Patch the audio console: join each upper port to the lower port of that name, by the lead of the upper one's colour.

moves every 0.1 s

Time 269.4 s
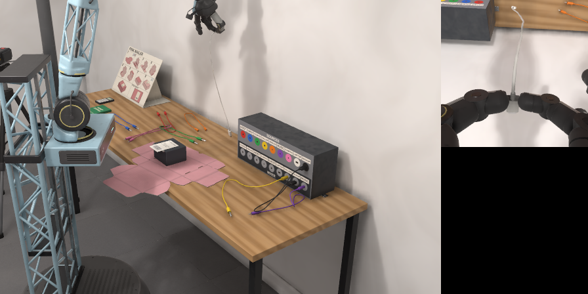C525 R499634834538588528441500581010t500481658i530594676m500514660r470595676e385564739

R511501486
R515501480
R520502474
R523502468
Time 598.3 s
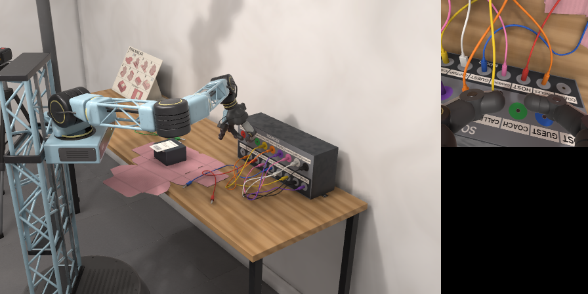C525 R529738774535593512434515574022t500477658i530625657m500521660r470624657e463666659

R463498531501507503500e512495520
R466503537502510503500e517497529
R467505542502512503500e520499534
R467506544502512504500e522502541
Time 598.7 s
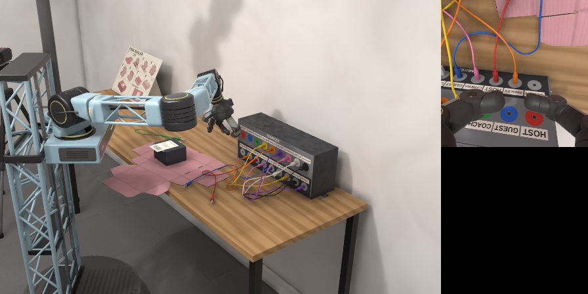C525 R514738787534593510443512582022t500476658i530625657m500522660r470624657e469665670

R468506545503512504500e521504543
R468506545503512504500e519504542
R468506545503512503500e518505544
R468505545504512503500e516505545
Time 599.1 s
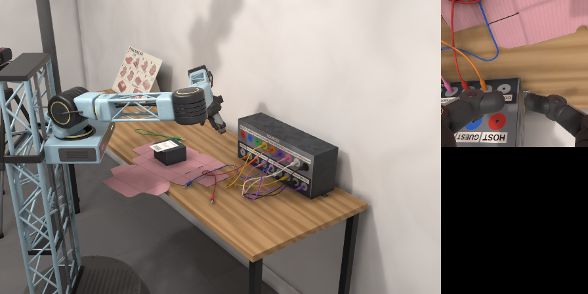C525 R501741805531595508458506591022t500476658i530625657m500522660r470624657e477666687

R468506545504512503500e515509546
R468506545504512503500e513508548
R468506545504512502500e511507550
R467507544504512502500e509509549
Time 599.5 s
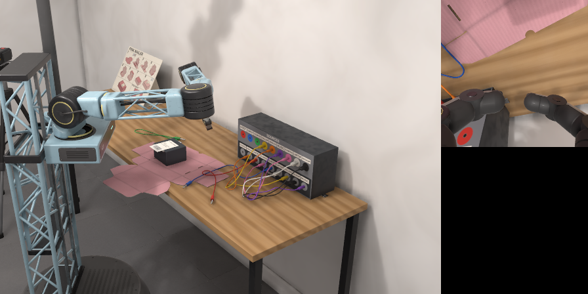C525 R487743824528596507475500597022t500476658i530625657m500522660r470624657e483669707

R467508543503513502500e507509552
R468512542502514501500e506510552
R467514542502514500500e503511555
R466517540502514500500e500512556
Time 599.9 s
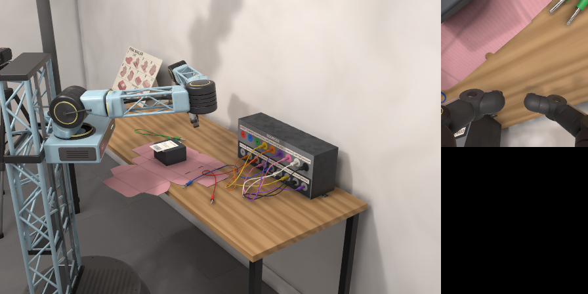C525 R474747842528596505495496600022t500476658i530625657m500522660r470624657e485673730

R466519539501515500500e497513558
R466519538500515500500e494513559
R467520537500515500500e492516556
R471518533501514500500e490514550
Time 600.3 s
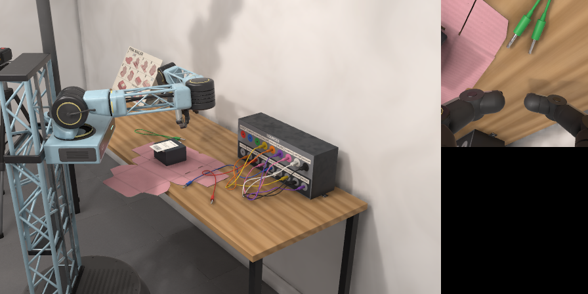C525 R460755857528596500516496599022t500476658i530625657m500522660r470624657e482679754

R475515528501511500500
R482511520501508500500e492509529
R488506513500505500500e496506518
R495503506e497506510
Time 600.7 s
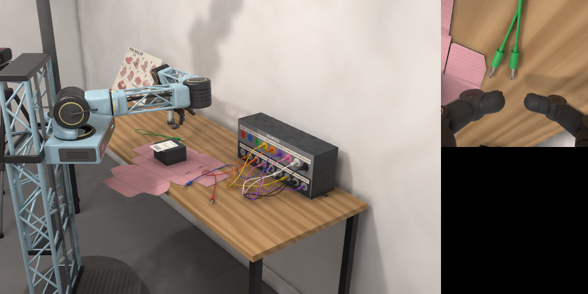C525 R450761868528596496532495595022t500476658i530625657m500522660r470624657e479682767

Re499503503
R500500499501500500500
R500499499
hold
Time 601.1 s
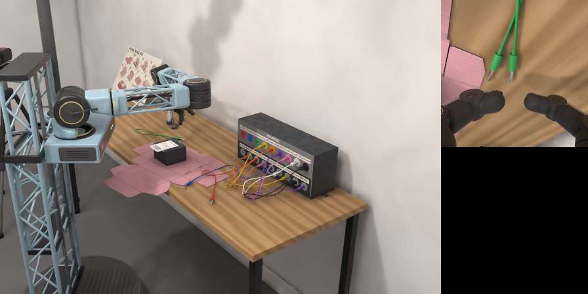C525 R450761869528596496532495594022t500476658i530625657m500522660r470624657e479683767

hold
R499500499500502500500
R498500498501505499500
R496500498502510499500
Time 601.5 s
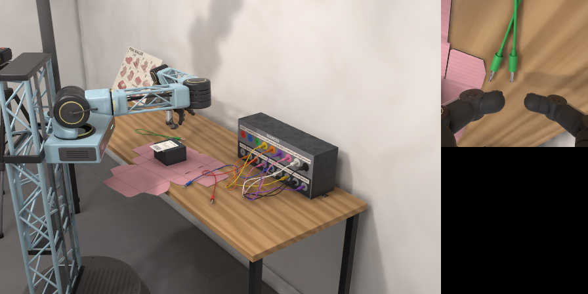C525 R449761869528596496537494593022t500476658i530625657m500522660r470624657e479683768

R495500497502514499500
R494499496503516499500
R494500496503517498500e498495505
R494499496503518498500e498485505
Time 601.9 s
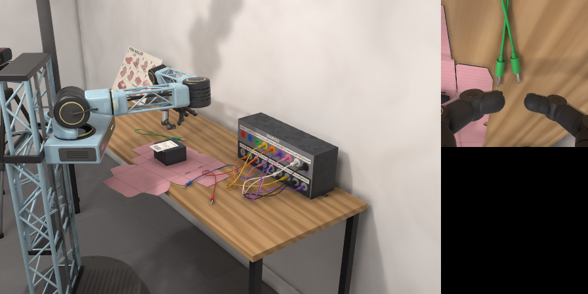C525 R447762867529596493557489581022t500476658i530625657m500522660r470624657e478682769

R493500496502518498500
R493499496503517498500
R493502495502517498500
R495506496502515498500e497494507
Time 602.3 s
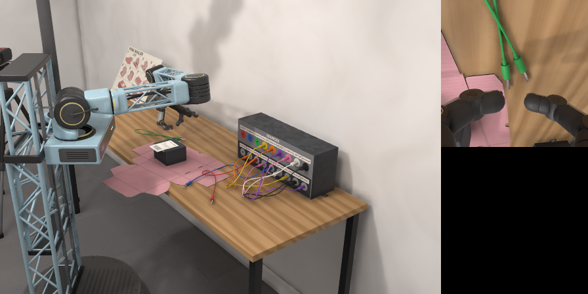C525 R444762865529595490573485566022t500476658i530625657m500522660r470624657e477679771

R495512498501511498500e496490510
R497520498501506499500e497495507
R499526499500503499500e499507504
R500528499500501500500e501517503
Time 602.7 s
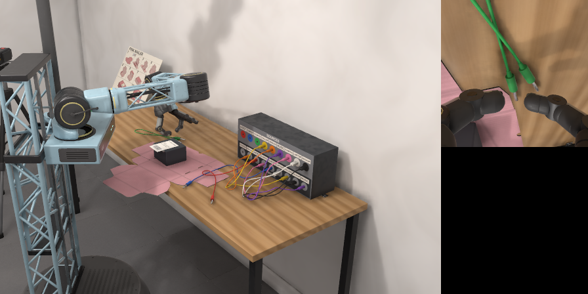C525 R443771865530595487580483557022t500476658i530625657m500522660r470624657e476678774

R500522500
R500518499
R500514500
R500509500
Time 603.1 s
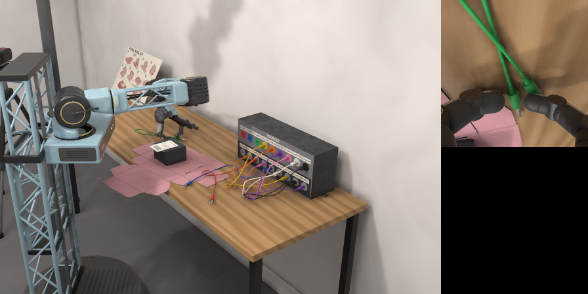C525 R443778865530595487580483557021t500476658i530625657m500521659r470624657e476682775

R500506500
hold
Rm500502503
hold
Rm500503504
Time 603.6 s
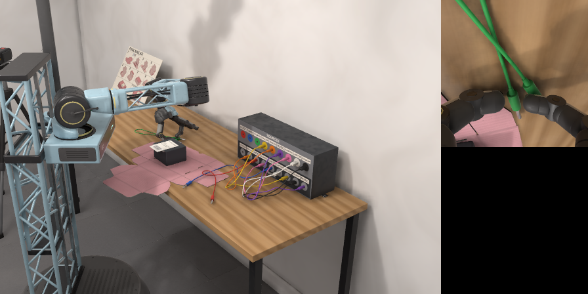C525 R443778865530595488580482557021t500476658i530625657m500520658r470624657e476683775

hold
Rm500503505
R499502500t500501500
Rt500504500m500499503
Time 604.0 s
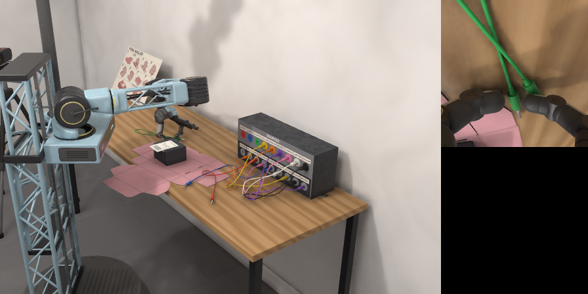C525 R443778865530595488580482557021t500476658i530625657m500520658r470624657e476682775

R499502500499501501500t500505500m500496501
R499503500t500505500
Rt500504500m500496501
R500502500t500503500m500496501
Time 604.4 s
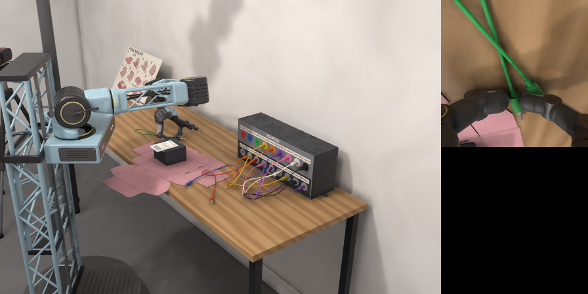C525 R443778865529595487581483556011t500481658i530625657m500516659r470624657e476683776

R500501500t500503500m500496501
Rt500504500m500496501
R500502499t500502498i500499501m500497498e501503499
Rt500505496i500496504m500491494r500494505e500504500
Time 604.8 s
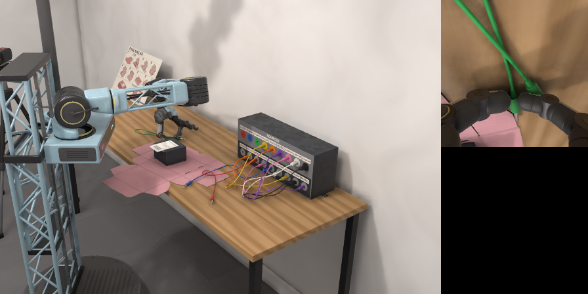C525 R443778865529595487581483556007t500483659i530625657m500514660r470624657e476683776

R500503499t500509493i500492507m500485490r500493506
R500502500i500491507m500485491r500492506
Rt500510494i500492507m500484492r500492506
R500500500i500492506r500492506
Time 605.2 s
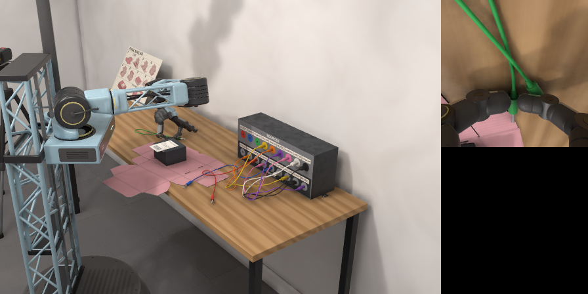C525 R443779865529595487581483557006t500483658i530616665m500513658r470616664e476683776

R500498499i500492505r500492505
R500493499i500492505r500492505
R500488499i500493505m500485492r500492505e502495498
R500482500t500507496i500492505m500490494r500492505e502492499
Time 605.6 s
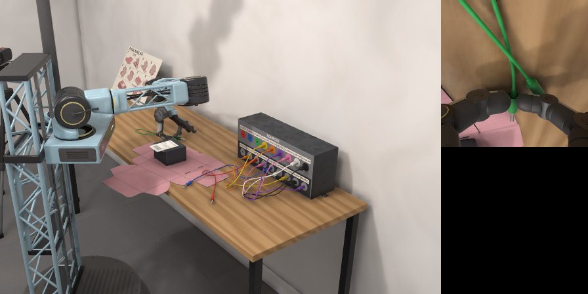C525 R443777865529595487581483557006t500483658i530607670m500512659r470607670e476682775

R500478500t500504498i500494504m500494497r500492505e501488497
R500478501i500499500r500493504e501488497
R500483500i500501499e500491499
R500491500i500501499r500498501
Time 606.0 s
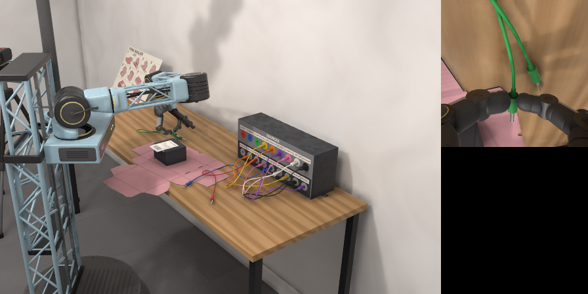C525 R443768865529595487581483557006t500483658i530603673m500512660r470598675e476678774

Rt500506497i500497501m500492496
hold
Ri500496502r500499500
Ri500496502
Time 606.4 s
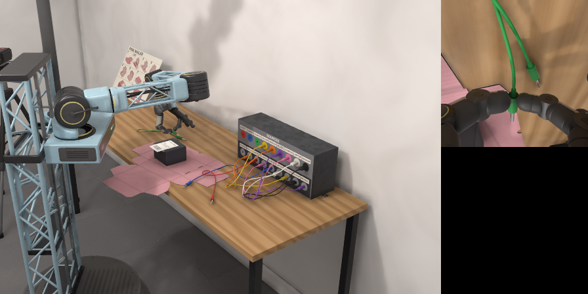C525 R443767865529595487581483557006t500483658i530600674m500513660r470597676e476677775

R501496500500498500500
R503492500500496500500i500497501r500498500
R505484499500493500500
R507477498500490500500e503485489
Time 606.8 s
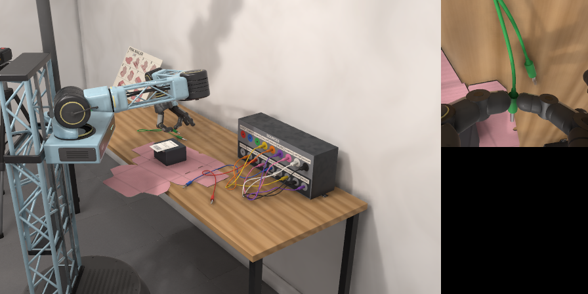C525 R444764865530595488578483561006t500483658i530596676m500513660r470594676e476674773

R510469498500486500500i500499500m500491495e504481484
R513463498500483500500t500507496m500489494e504478481
R516464495500482500500t500508495m500487493e505476475
R518468491500482500500t500510495m500486492e506479470
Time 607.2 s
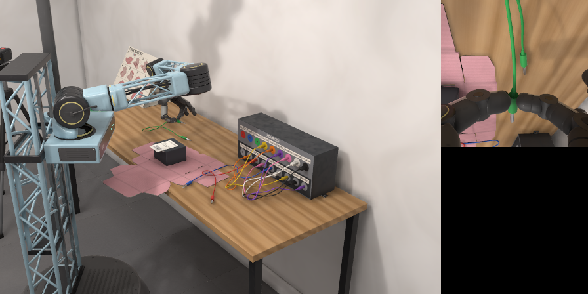C525 R448752865532595495564483575006t500483658i530595676m500513660r470594676e478666765

R521477484500482500500t500511494m500484491e508485462
R525484479500482500500t500511493m500483490e508490458
R529492472500482500500e509495449
R531497469500481500500e508498444
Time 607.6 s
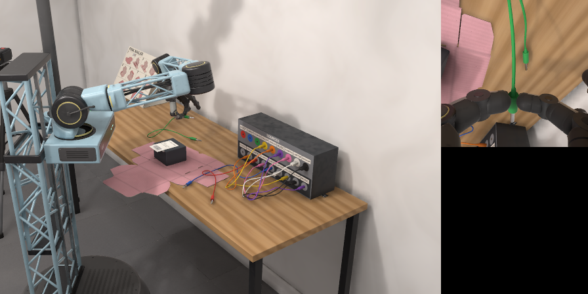C525 R459743856532595504540483590006t500483659i530595676m500513660r470594676e481661748

R532500467500481500500e506501442
R531500466500482500500e503502443
R531500466500482501500e500501442
R532500466500482501500e498503442
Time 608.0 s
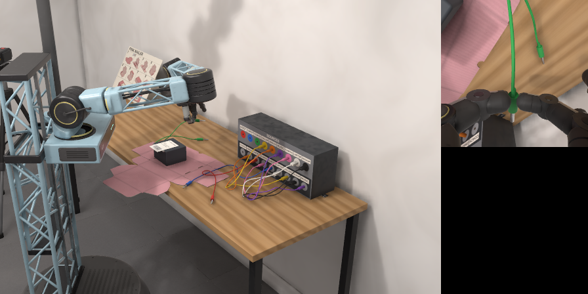C525 R472743843530595513514482597006t500483659i530595676m500513660r470594676e483661724

R532500466500482500500e495503445
R531501467500482500500e493504448
R530503466499482500500e492507450
R528505465498482500500e491508453
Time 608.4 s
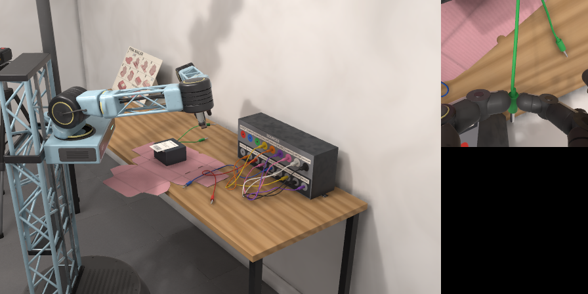C525 R485743829525595520488483598006t500483659i530595676m500513660r470594676e481663702

R526510464497482499500e490506458
R524514464496482498500e489503462
R522517463495483497500e489504466
R520518462495483497500e489506469
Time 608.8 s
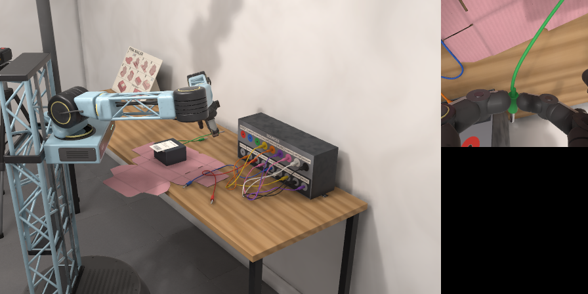C525 R495749815523595521463489592006t500483659i530595676m500513660r470594676e477665686

R519520464495484496500e489506470
R519521466495485496500e490505475
R518522472496488497500e492508480
R518523477497491498500e494510485
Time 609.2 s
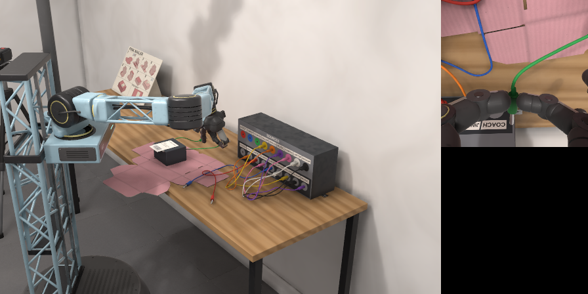C525 R502756802523595520445496584006t500483659i530595676m500512660r470594676e472668675

R516523485499495499500t500511493m500484490
R514521491499498499500m500484491
R510515495m500484490
R506511498t500508495i500499501m500489493r500499501
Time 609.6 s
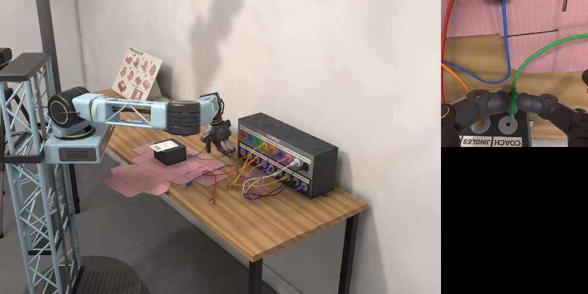C525 R508766796523595519440498580006t500483659i530595676m500512660r470594676e472672673

R504506499t500507496m500490495
Rt500505497m500492496e500505499
hold
hold
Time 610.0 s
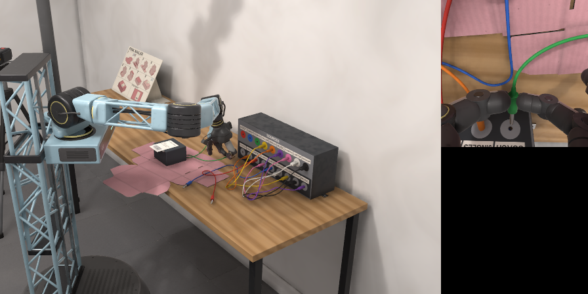C525 R509768796523595519440498580006t500483659i530594677m500512660r470593677e472674673

R503499502500499500500i500501499r500501500
R508499504500498501500t500508495i500502499m500488493r500503499
R512499507499498502500t500510494m500486492r500502499
R514500508m500485492
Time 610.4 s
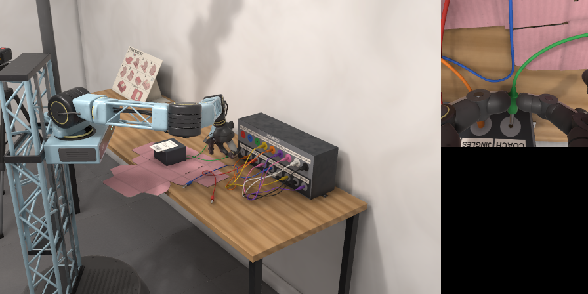C525 R512767797522596519438498579006t500483659i530595676m500512660r470595676e473674675

R511501508499499501500r500499500
R509502505i500499500e504506508
R506502504e503505506
R505503504e502503504
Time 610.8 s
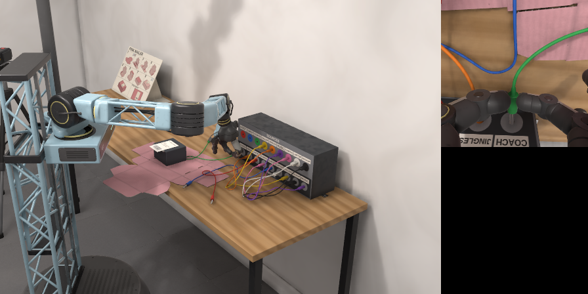C525 R516768800520596518438498578006t500483659i530594676m500512660r470594676e475675678

R503502504e502501505
R503501503e501502502
R504500502
R505500503
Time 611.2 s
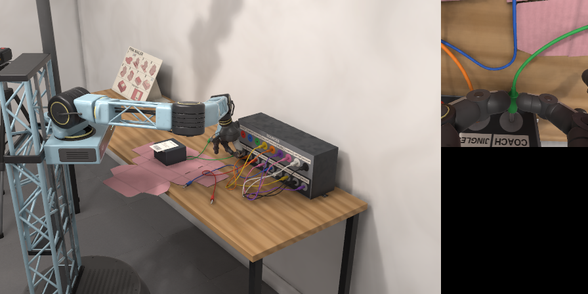C525 R518769801521596519438498578006t500483659i530594676m500512660r470594676e475675680

R505499504
R505499504
R506500504
R507500505t500512493m500482489
